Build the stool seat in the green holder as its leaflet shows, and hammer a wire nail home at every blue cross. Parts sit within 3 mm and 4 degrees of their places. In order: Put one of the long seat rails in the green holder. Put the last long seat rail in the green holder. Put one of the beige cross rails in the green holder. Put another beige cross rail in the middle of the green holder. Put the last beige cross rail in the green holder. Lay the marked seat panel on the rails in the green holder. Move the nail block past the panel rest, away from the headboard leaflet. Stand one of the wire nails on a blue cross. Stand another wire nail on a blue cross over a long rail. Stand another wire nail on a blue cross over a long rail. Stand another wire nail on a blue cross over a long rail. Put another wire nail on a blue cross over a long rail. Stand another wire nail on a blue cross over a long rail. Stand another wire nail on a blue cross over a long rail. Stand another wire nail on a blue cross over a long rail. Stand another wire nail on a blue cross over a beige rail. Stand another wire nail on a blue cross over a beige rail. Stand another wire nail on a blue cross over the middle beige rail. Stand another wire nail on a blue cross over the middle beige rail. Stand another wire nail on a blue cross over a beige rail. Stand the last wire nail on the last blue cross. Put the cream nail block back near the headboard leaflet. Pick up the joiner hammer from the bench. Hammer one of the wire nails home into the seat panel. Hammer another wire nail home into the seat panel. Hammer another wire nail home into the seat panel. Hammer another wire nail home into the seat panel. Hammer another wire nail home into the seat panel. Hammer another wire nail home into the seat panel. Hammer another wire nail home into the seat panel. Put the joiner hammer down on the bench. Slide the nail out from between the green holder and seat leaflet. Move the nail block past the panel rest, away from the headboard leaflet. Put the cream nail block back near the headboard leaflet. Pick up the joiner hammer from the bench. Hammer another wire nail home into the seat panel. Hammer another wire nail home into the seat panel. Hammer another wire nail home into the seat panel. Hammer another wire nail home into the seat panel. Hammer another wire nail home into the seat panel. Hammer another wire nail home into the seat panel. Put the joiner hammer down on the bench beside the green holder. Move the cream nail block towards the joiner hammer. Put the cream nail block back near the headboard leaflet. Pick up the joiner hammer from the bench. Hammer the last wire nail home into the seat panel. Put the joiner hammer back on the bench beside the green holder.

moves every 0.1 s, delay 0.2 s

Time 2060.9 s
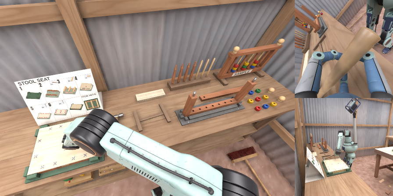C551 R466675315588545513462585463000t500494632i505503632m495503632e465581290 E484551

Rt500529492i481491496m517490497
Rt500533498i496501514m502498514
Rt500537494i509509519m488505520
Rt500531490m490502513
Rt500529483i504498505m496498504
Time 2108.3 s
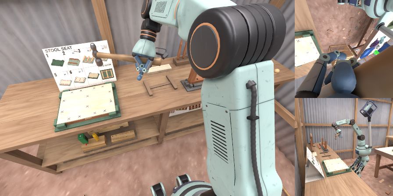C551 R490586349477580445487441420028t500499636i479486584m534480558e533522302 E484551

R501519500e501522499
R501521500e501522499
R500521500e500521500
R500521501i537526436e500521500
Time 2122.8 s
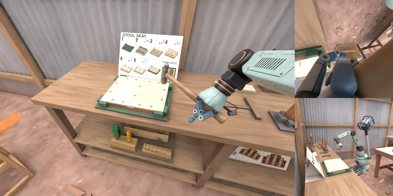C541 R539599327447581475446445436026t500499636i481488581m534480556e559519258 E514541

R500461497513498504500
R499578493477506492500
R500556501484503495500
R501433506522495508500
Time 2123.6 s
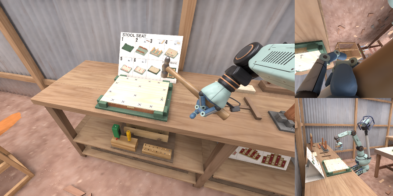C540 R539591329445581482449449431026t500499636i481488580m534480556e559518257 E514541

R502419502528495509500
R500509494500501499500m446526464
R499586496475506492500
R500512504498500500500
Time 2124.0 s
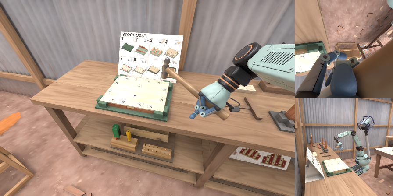C541 R539588329444581484450451429026t500499636i481488580m534480556e559518257 E514541

R502414506529494510500
R500473496510498502500
R499584493476506491500i533525440
R499570501479505494500
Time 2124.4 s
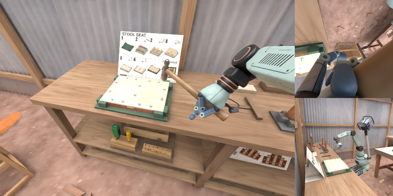C541 R539586329443581485450452428026t500499636i482488580m534480556e559519258 E514541

R501479506507499504500
R502461502511498504500
R501490501503500500500
R500511501497501499500
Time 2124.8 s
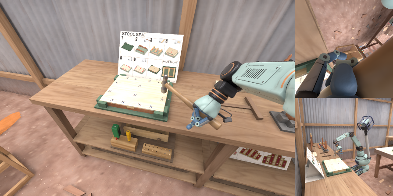C541 R539603328446580473445442439026t500499637i482488580m534480556e560523264 E514541

R499509499498500500500
R500503499500500500500
hold
hold
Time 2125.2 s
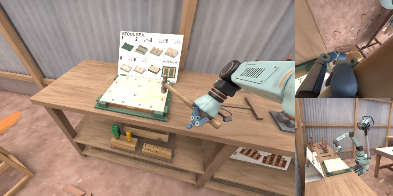C541 R539603328446579472445442440026t500499637i482488580m534480556e560524264 E514541

hold
hold
R500499500504500501500
hold
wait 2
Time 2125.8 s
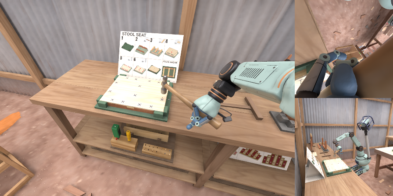C541 R539603328447580472445442440026t500499637i482488580m534480556e560524264 E514541

R501454502513495506500
R501428501518492509500
R499500494498498500500
R497594490471506490500
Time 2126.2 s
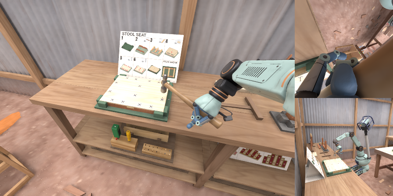C541 R539596328445580474448443436026t500499637i482488581m534480556e560522261 E514541

R498545499487503497500
R502425508525495510500i533526441
R502446500516497505500
R498560492481504492500
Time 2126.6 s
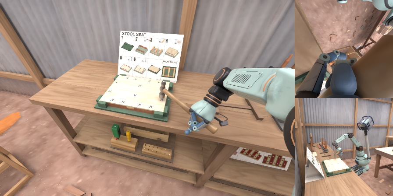C541 R538609325448576462446436446025t500499637i482488579m534480556e560526266 E514541

R498569498478504493500
R501458506513497505500
R503426502523495507500
R499521494494501497500
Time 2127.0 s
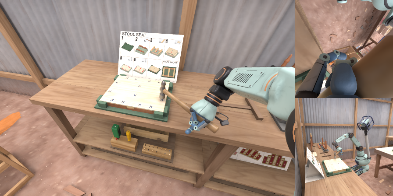C541 R538607325447577463446436445025t500499637i482488580m534480556e560527267 E514541

R498584495475506491500i531525441
R500498504501500501500
R504415505527495509500i530524439
R500485497504499501500i532526440
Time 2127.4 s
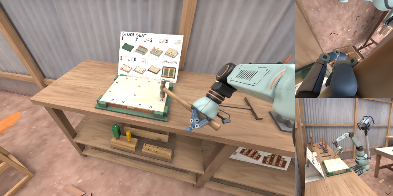C541 R538608325448577462445436446025t500499636i482488579m534480556e560527268 E514541

R497585493475505491500i532525440
R499532502491502497500i531524441
R503419508526495509500
R501455499513497504500i529524439
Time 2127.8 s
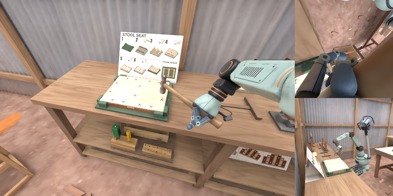C541 R539607326448577463445437445025t500499636i483488580m535480556e560527269 E514541

R498569492479504492500i532525441
R498563498481504494500
R502446507517497507500
R503431501520496506500i532525440
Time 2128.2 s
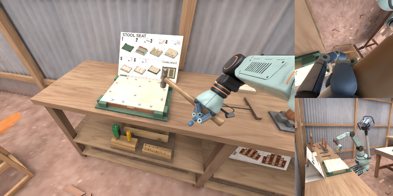C541 R539604327447578466446438442025t500499636i483488580m535480556e560526268 E514541

R499534493490502495500i531524441
R497581495476505491500
R500485505505499502500i530524441
R504418505526495509500i529523439m445526463
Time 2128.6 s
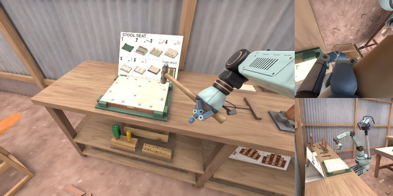C541 R539599327446579469448440439025t500499636i483488580m535480556e560524266 E514541

R500497497501500500500
R497585493474505491500
R499522501494501498500
R504416508528495509500i532524442
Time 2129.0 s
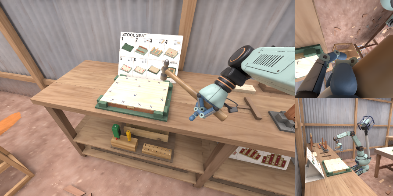C540 R539595328445579472449443436025t500499636i483489580m535480556e560523264 E514541

R501465499509498502500
R497578492475505490500i532524441
R498554499483503495500
R502435507521496508500m444525463
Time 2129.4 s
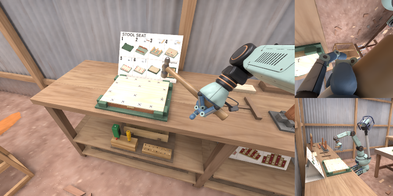C540 R539592329445580475450445433025t500499636i483489580m535480556e560522263 E514541

R502439500517496505500
R499548492484503493500i531524441
R498576496476505492500
R501471506510498504500
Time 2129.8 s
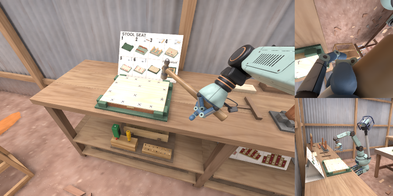C541 R539589328444579476451445432025t500499636i483489579m535480557e560521260 E514541

R503423504524495508500i531524441
R499510496497501498500
R497586493474506491500
R500510502497500500500
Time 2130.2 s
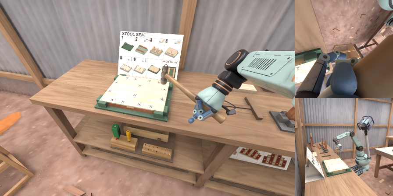C541 R539590328445579475451444433025t500499636i484489580m535480556e560521261 E514541

R504415507527495509500
R500476498506499501500
R497583491474505490500m444526463
R499544500486502496500
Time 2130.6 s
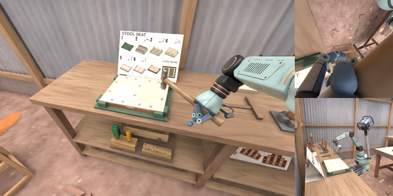C541 R539591328444579474451444433025t500499636i484489580m536479557e560521261 E514541

R503425509524495509500
R501447501514497504500i530525441
R498560491481504492500
R498570496478504493500
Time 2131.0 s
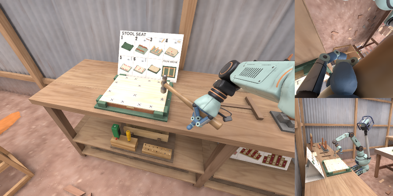C541 R539594328444578472450442436025t500499637i484489579m536479557e560522262 E514541

R501456507514496506500
R503427503521496506500
R500523494493502496500
R497591493472506490500i530525441
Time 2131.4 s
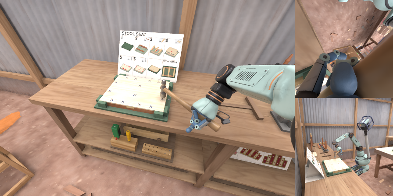C541 R539599327445578469449440439025t500499637i484489579m536479556e560524263 E514541

R499529502491502498500
R504456506513498505500
R501467505507498502500
R500500502499500499500
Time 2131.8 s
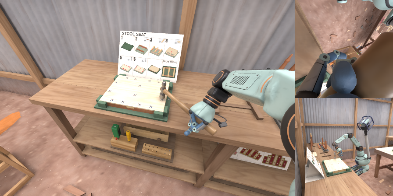C541 R539608326447577465446437445025t500499636i484489579m536479557e560527268 E514541

R500511500496501499500
R500506499498501499500
R500501499
hold
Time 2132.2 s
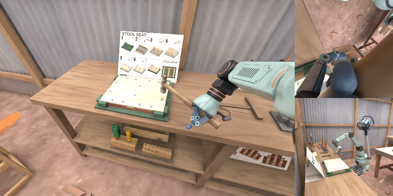C541 R539603327447577465447438443025t500499636i484489579m536479557e560526267 E514541

hold
R501498500504500502500
Ri530524441
hold
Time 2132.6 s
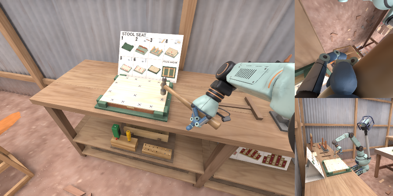C541 R539603327447577464446437444025t500499636i484489579m536479557e560527268 E514541

hold
R500459502511496506500
R499436502515494509500
R499508493495499500500
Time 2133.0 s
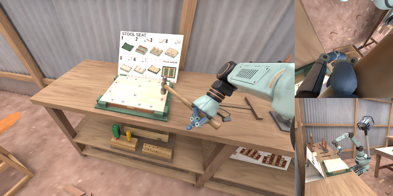C541 R539602327446577465447437443025t500499637i484489579m536479557e560526267 E514541

R498596487470505490500
R498547497487502496500
R502429509524496509500
R500443503513497504500
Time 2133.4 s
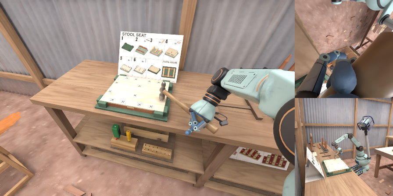C541 R538611325446572456447431450025t500499637i484490579m536479560e560530272 E514541

R499551492482503493500m443526463
R498577494475504491500
R500475505507498503500
R502420505522496507500
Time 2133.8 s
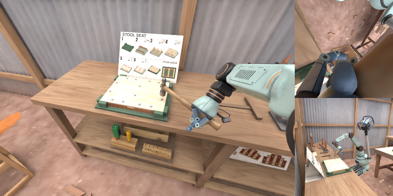C541 R538609325447573457447431450025t500499637i485490578m536479558e560527269 E514541

R500502497497500498500
R499587490472505489500i530523441
R499522501492501498500
R503417509525495509500
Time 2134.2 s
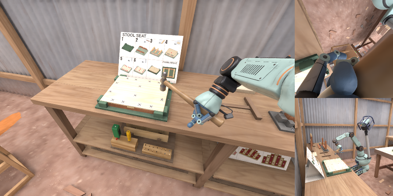C541 R539604325446574460448434446025t500499636i485490579m536479557e560525267 E514541

R500460502508497502500i530523441
R498572491476504490500
R498563496479504493500
R501447508516497507500
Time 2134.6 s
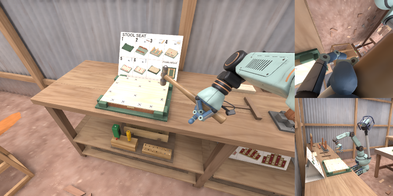C541 R539598327445576464450436441025t500499636i485490579m536479557e560524265 E514541

R502430504518496506500i530523441
R499526494490501495500
R498583491473504490500i530524441m443527462
R500499503500500501500
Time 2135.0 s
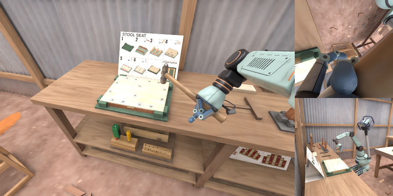C541 R539593328444576468452439438025t500499636i485490579m537479558e560523265 E514541

R504416507525496508500
R500480500502499500500
R498582490472504490500
R498546498485502495500
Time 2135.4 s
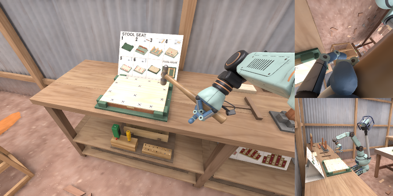C541 R539590328443577471453440435025t500499636i485490579m537479557e560523264 E514541

R501428510523496508500
R500442503513497504500
R499551492480503492500
R499576493474504491500
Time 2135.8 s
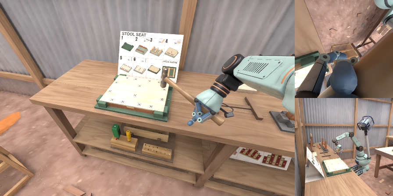C541 R539591328443577470453440435025t500499636i485490579m537479558e561524265 E514541

R501475505508498503500
R502421505522495507500
R499502497496500498500
R498586490472505490500
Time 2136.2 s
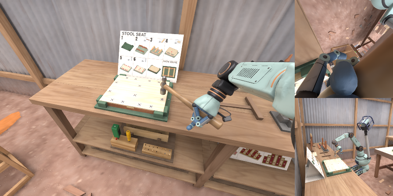C541 R539595327444576466451437439025t500499636i485490579m537479557e561527268 E514541

R500524500492501498500
R503417509525496509500
R499461502508498502500
R499572490476504490500
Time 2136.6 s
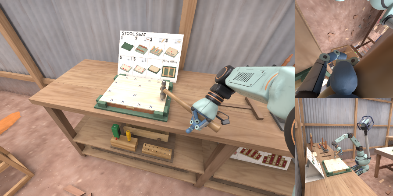C541 R539600326444575463450435443025t500499637i485489579m537479557e561528269 E514541

R499563496479503493500
R501447508516497507500
R501430504518496506500
R500526494490501495500
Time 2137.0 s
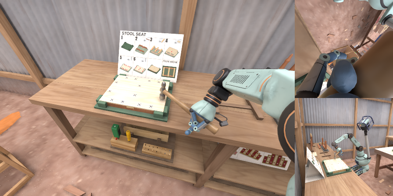C541 R539606325445574460449433447026t500499637i485489579m537478557e561529270 E514541

R499583492473505490500
R500498503500500501500
R503416508525496508500
R499480500502499500500
